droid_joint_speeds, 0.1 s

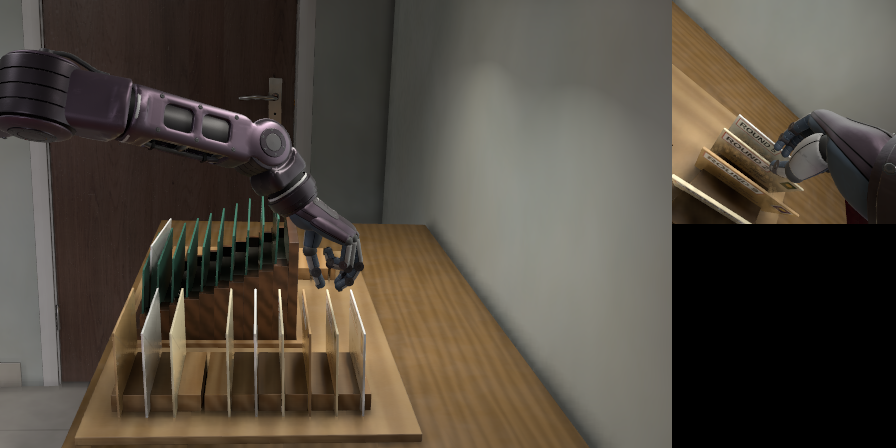R joints 104 35 -122 66 -92 42 -142, 671 -226 167, 0 0 -100, 100 0 0, 12, tips 12 27 104, 20 52 105, 5 52 105, -8 34 55, -18 33 50. Torso joints 652. Base. Camera 574 -1237 521, 10 96 -26, 100 -9 4

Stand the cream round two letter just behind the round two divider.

[-0.11, -0.02, 0.00, -0.08, -0.02, -0.09, -0.02, 0.85, 0.000, 0.000, 0.000, 0.000, 0.000, 0.000, 0.000, 0.000, 0.000, 0.000, 0.000, 0.000, 0.000, 0.000, 0.000, 0.000, 0.000, 0.000, 0.00]
